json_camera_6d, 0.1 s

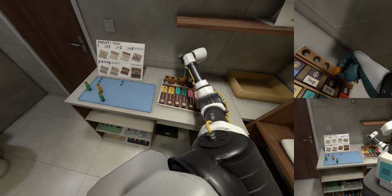R 317 -194 794, 0 69 72, 25 -70 67, 11, tips 14 32 125, 22 60 124, 3 57 121, -10 40 66, -22 39 59. Base. Head -32 47. Camera 579, 2 -65 -76
{"arm": {"position": [0.317, -0.194, 0.794], "rotation": [-0.969, -0.182, 0.169, 0.249, -0.702, 0.668], "gripper": 0.011, "thumb": [0.014, 0.032, 0.125], "index": [0.022, 0.060, 0.124], "middle": [0.003, 0.057, 0.121], "ring": [-0.010, 0.040, 0.066], "little": [-0.022, 0.039, 0.059]}, "base": [0.000, 0.000, 0.000], "head": [-0.551, 0.815]}

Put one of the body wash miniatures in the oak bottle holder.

{"arm": {"position": [0.319, -0.185, 0.807], "rotation": [-0.969, -0.198, 0.149, 0.245, -0.681, 0.690], "gripper": 0.000, "thumb": [0.015, 0.038, 0.124], "index": [0.022, 0.057, 0.123], "middle": [0.003, 0.055, 0.121], "ring": [-0.010, 0.040, 0.065], "little": [-0.021, 0.039, 0.059]}, "base": [0.000, 0.000, 0.000], "head": [-0.551, 0.816]}
